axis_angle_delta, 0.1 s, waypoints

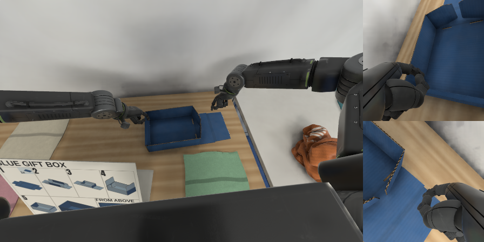R 488 -221 119, -54 6 -84, 84 10 -53, 0, tips 28 66 79, 24 93 102, 4 34 54, -8 32 50, -18 31 46. L 448 150 135, -15 11 -98, -75 64 18, 0, tips 27 -66 79, 24 -92 102, 5 -34 54, -8 -31 49, -19 -31 46. Base. Head -6 57. Camera 124 -8 650, 53 -5 -84, -10 -99 0

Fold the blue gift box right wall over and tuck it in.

right position: 0.0 -0.8 -0.1; rotation: 0.04 0.99 -0.14 0.6; thumb: -0.1 0.0 0.1; index: 0.0 0.0 0.0; middle: 0.0 0.0 0.0; ring: 0.0 0.0 0.0; little: 0.0 0.0 0.1
left position: 0.1 0.0 0.0; rotation: 0.00 -0.32 -0.95 1.4; thumb: 0.0 0.0 0.1; index: 0.0 0.1 0.0; middle: 0.0 0.0 0.0; ring: 0.0 0.0 0.0; little: 0.0 0.0 0.0
base: 0.1 0.0 0.0
